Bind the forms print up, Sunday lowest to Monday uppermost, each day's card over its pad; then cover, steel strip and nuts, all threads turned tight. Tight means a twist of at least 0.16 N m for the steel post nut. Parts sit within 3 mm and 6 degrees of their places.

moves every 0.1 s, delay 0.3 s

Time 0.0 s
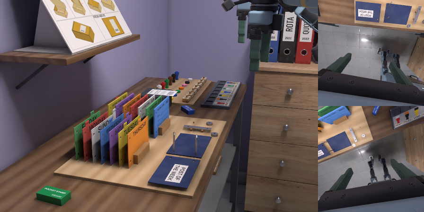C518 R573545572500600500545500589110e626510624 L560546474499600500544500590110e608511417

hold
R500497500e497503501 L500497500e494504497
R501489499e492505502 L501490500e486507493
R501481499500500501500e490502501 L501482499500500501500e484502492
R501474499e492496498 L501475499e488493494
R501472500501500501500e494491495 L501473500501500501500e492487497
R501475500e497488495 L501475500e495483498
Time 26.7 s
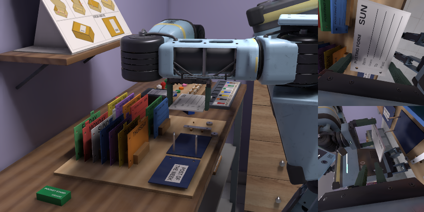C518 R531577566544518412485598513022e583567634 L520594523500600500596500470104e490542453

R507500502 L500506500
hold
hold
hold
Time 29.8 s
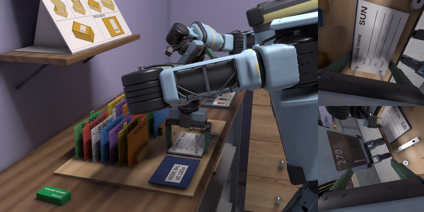C518 R542577567546561436447577536110e583558638 L519622519500600500595500469110e491555449

R502499499508495509500 L500465499
R501499498508495508500 L498458497501500499460e496474493
R499498493508495508500 L491464492506500498460
R496498488508495509500 L483476484510500497460
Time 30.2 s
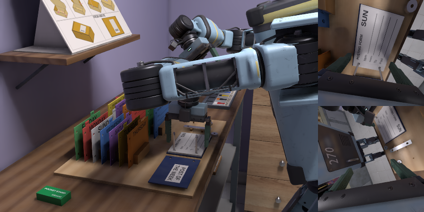C518 R543576566541574447435565540110e581555637 L519613519500600500595500469110e490550448

R492497481508495509500 L478486478514500495460
R489496476507495508500 L475491475517500494460
R488497474507495508500 L474494474517500494460
R488496474508496509500 L474494474517500495472
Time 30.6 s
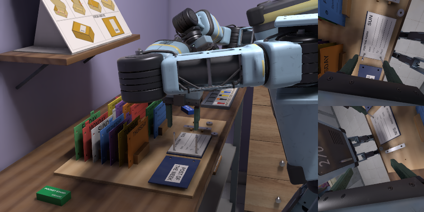C518 R541575561534585460424550542110e574553634 L513601513505599514595500469057e490545431

R488496474508496509500e470486479 L474493475518500494500
R488496474507495509500e472484478 L474492475518500494500
R488496474507495509500e474476478 L473492474517500495500
R488496474508495509500e475473476 L473492474517501495500
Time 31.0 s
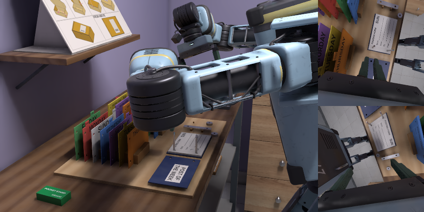C518 R535573550525593473416535542110e560548626 L501598501514591540595499469015e500548403

R488496474508496508500e475479473 L474492474517501494500
R488495474507496508500e477482471 L473491475517500495500
R487496474507495509500e481474471 L468494482514500496500
R488495475507495509500e484470471 L461496492510500498500
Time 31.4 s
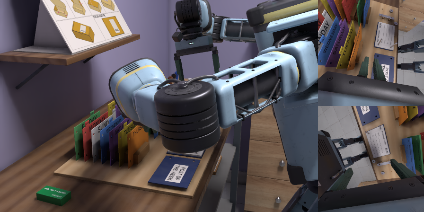C518 R530572538514598486409518538110e548538615 L489594490521576562595499468015e512549387

R490496480506496507500 L455500502
R492498486505497505500 L451503509501500499500
R495498493 L449502512500500500500e473505536
L451504512e474502538
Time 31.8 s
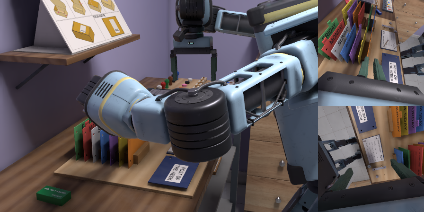C518 R525570528503600498406504533110e541528603 L472593485524564573595500469015e511552389

L460504513
L472506512
L485505509
L496504506
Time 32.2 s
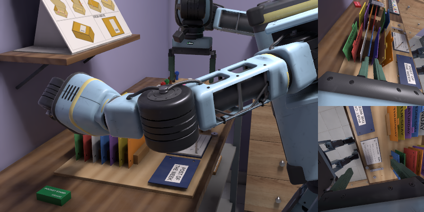C518 R523569526501600500405501532110e539527600 L452594490525564573595500468015e500554405

L500503503
hold
hold
hold
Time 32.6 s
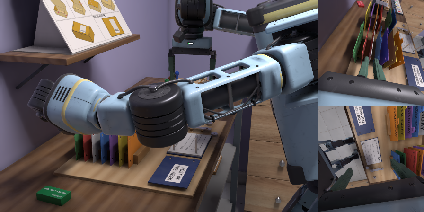C518 R523569526501600500405501532110e539527600 L448596493524564573595500468015e498555410

hold
L502505505
L504512512
L505518517500499500500
L504519518
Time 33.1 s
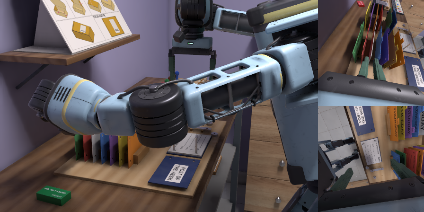C518 R523569526501600500405501532110e539527600 L448596494524564573595500469015e498556410

R500500499 L504513513
L502506507499500500500
hold
L500500501
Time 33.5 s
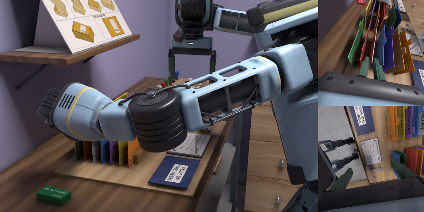C518 R523569526501600500405501532110e539527600 L450604501523564573595500469015e498559414

hold
L500501500500500500485
hold
L500500500
hold
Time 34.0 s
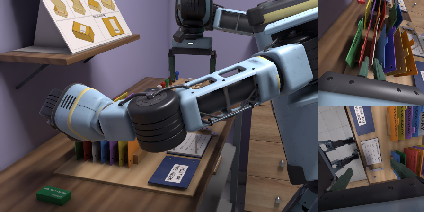C518 R523569526501600500405501532110e539527600 L450604502523565572595500469015e498559415

L500492500
L500478500e498487495
L500469500
L500469499
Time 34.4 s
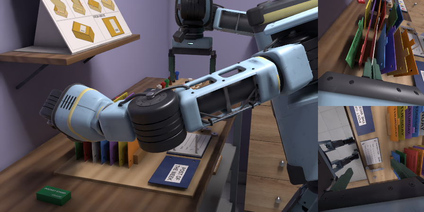C518 R523569526501600500405501532110e539527600 L450604502523565572595500469001e497559414

L500477500
L500490500
hold
hold
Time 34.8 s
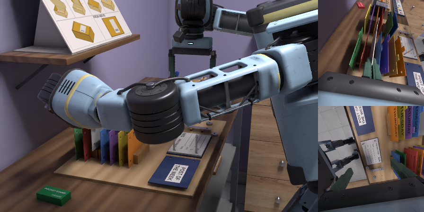C518 R523569526501600500405501532110e539527600 L450592501523565572595500469001e497553413

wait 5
L501501501
hold
L500500500
hold
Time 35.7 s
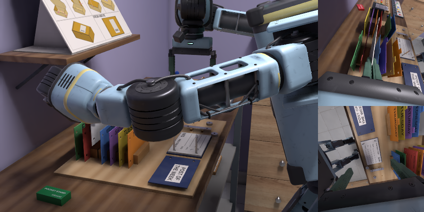C518 R523569526501600500405501532110e539527600 L451590501523565572595500469001e497553413

L500498499
L498492494
L496483487
L493472478
L491464472e503481488
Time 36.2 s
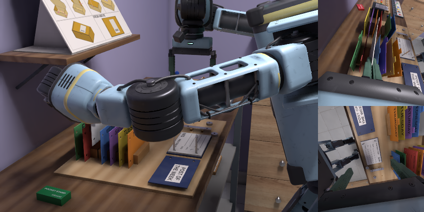C518 R523569526501600500405501532110e539527600 L451590501523565572595500469001e497553412

L493463471499500499500
L498468475499500497500
L509482484497500491500
L520494492496500486500
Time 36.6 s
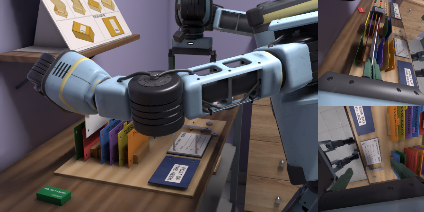C518 R523569526501600500405501532110e539527600 L447577491523565573595500470001e498546407

L527502497495500484500
L529504499495500483500
L529504499494500482500
L529504499494501482500e502500497
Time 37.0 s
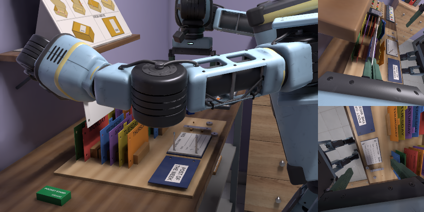C518 R523569526501600500405501532110e539527600 L453570485533564569594484470001e499544405

L529504499495501482500e503501496
L529504499495500482500e503503496
L530504499494500482500
L529504499494500483500
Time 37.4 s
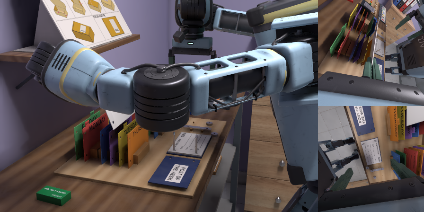C518 R523569526501600500405501532110e539527600 L466572484550559564586457473001e500545403

L528503500495500483500
L528502502495501482500
L529503511495501482500
L529503521495500482500
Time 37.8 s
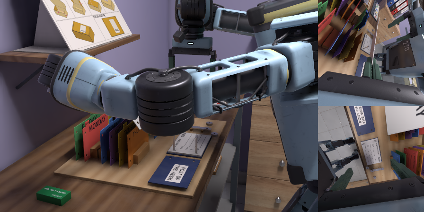C518 R523569526501600500405501532110e539527600 L479574484564549559571434478001e502547401

L529502530495500482500
L528502537494500483500
L528502540494500483500e494526524
L528501539495500483500e498537525
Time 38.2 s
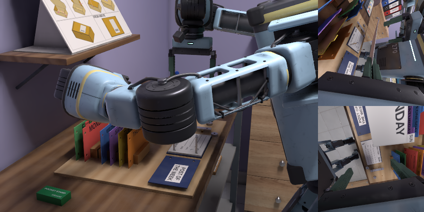C518 R523569526501600500405501532110e539527600 L492575490576534555550415484001e501552404

L528502538495500483500e502540527
L527501539495500483500e505540529
L525500537496500483500e508538530
L523501533496500485500e509533527
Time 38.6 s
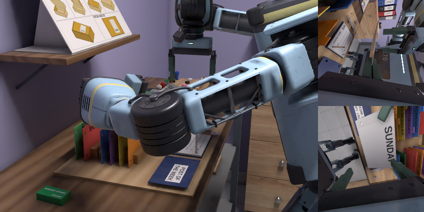C518 R523569526501600500405501532110e539527600 L504576507583518552526404492001e500566415

L515500523497499490500e507522518
L508501512499499495500e505513509
L503500504500500498500e503505504
Le501501501
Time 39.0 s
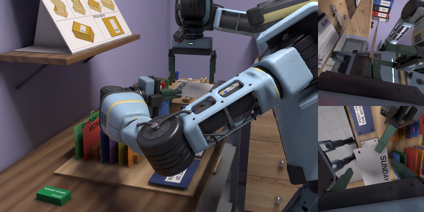C518 R523569526501600500405501532110e539527600 L515577523586502551503400499001e503580426

hold
hold
hold
hold
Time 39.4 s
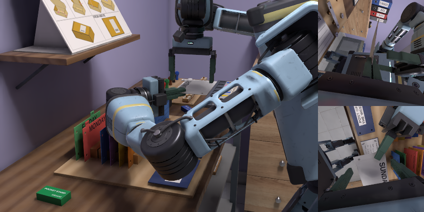C518 R523569526501600500405501532110e539527600 L517577525586500552500400500001e504581428

hold
R500506501
R501511502500501500500
R501515503
R501516502 L500500500
